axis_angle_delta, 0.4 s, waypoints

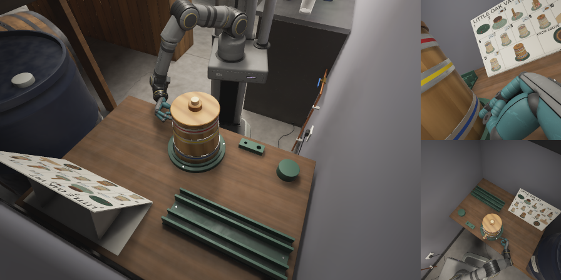R 470 -211 863, 48 82 -30, 86 -50 0, 0, tips 18 37 67, 15 39 104, 5 37 62. Base. Camera 1113 24 1557, -62 -7 -78, -13 99 2

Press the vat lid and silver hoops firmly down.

position: -3.8 8.0 -1.6; rotation: 0.01 0.01 -1.00 27.0; thumb: 0.0 0.0 0.0; index: -0.1 0.1 0.0; middle: 0.0 0.0 0.0
base: 0.0 0.0 0.0
